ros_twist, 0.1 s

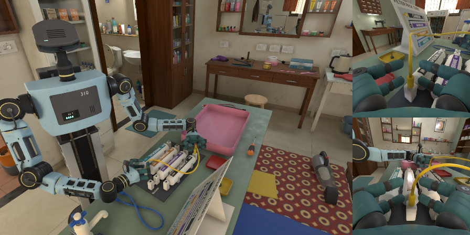R 369 185 90, -20 98 0, 98 20 6, 24, tips 19 -20 109, 19 20 109, -19 21 109, -19 -20 109. L 440 435 84, 80 -59 -11, -60 -80 -1, 24, tips 19 20 109, 19 -20 109, -19 -20 109, -19 20 109. Base. Camera 1044 -182 764, -68 55 -49, 64 77 -1

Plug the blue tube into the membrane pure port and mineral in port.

right_twist: {linear: {x: 0.000, y: 0.000, z: 0.000}, angular: {x: 0.00, y: 0.00, z: 0.00}}
right_gripper: {position: 0.024}
right_thumb: {thumb_x: 0.000, thumb_y: 0.000, thumb_z: 0.000}
right_index: {index_x: 0.000, index_y: 0.000, index_z: 0.000}
right_middle: {middle_x: 0.000, middle_y: 0.000, middle_z: 0.000}
right_ring: {ring_x: 0.000, ring_y: 0.000, ring_z: 0.000}
left_twist: {linear: {x: 0.000, y: 0.000, z: 0.000}, angular: {x: 0.00, y: 0.00, z: 0.00}}
left_gripper: {position: 0.024}
left_thumb: {thumb_x: 0.000, thumb_y: 0.000, thumb_z: 0.000}
left_index: {index_x: 0.000, index_y: 0.000, index_z: 0.000}
left_middle: {middle_x: 0.000, middle_y: 0.000, middle_z: 0.000}
left_ring: {ring_x: 0.000, ring_y: 0.000, ring_z: 0.000}
cmd_vel: {linear: {x: 0.000, y: 0.000}, angular: {z: 0.00}}
